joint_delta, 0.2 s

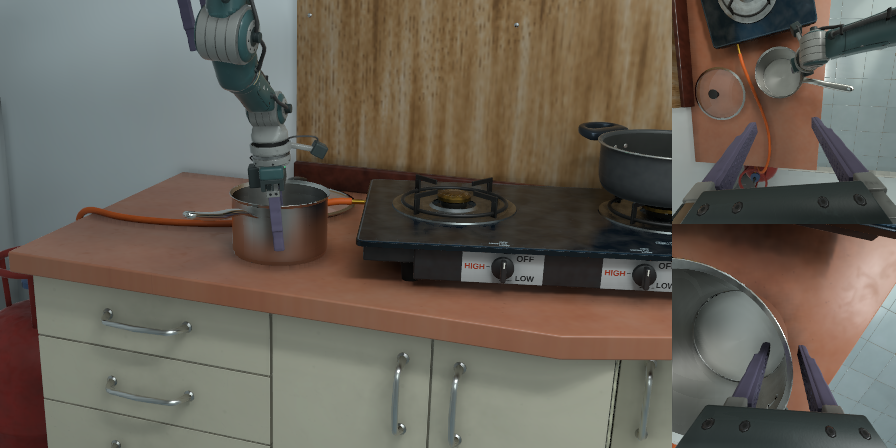R joints -6 -4 -2 64 -11 -55 -102, 208 -180 50, 7 -7 -100, -94 -34 -4, 40. L joints 67 16 -82 118 -115 91 16, 245 -24 377, 7 -19 -98, -99 -13 -4, 80. Torso joints 850. Camera -1173 -768 545, 90 32 -30, 34 -94 2

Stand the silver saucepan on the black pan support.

R508502500476501517502500 L500500500500500500499500
